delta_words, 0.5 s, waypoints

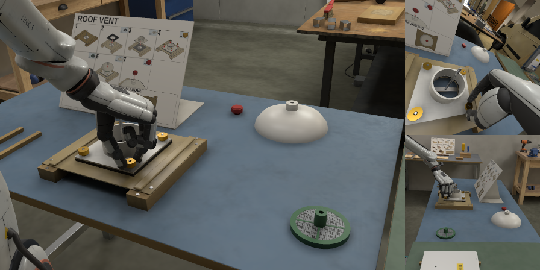R -174 457 765, -2 100 -2, 88 3 47, 6, tips 16 46 176, 27 84 178, 10 63 99, -14 59 88, -31 57 79. Base. Camera 526, -2 47 88, 100 4 0

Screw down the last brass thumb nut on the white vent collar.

R right 0 open 8t505494499i496507499m500500500r500500500l500500500 B500500500
